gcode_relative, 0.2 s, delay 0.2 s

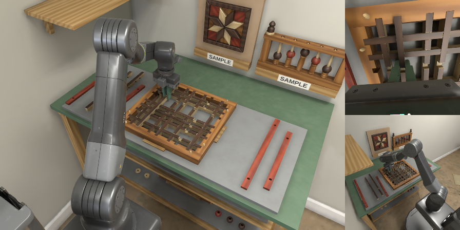R 629 145 869, 0 0 -100, 0 -100 0, 11. Base. Camera -165 -384 1661, 61 39 -69, 53 -85 -1

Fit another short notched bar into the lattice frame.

G91 G1 X-0.1 Y-0.2 Z-3.5 A0.0 B-0.3 C0.0 S0.0
